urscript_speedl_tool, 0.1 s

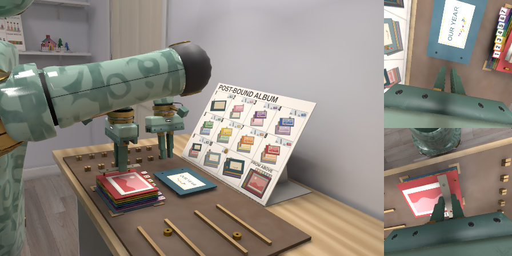R -172 322 806, 0 100 0, -54 0 84, 17. L -62 336 949, 10 98 -15, -84 1 -54, 13. Camera 401, 1 25 97, 100 -5 0

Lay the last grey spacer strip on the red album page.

speedl(in_tool([-0.010, 0.078, 0.020, 0.00, 0.00, 0.00]), a=5) # right
rq_move(254) # right
speedl(in_tool([0.000, 0.000, 0.000, 0.00, 0.00, 0.00]), a=5) # left
rq_move(224) # left
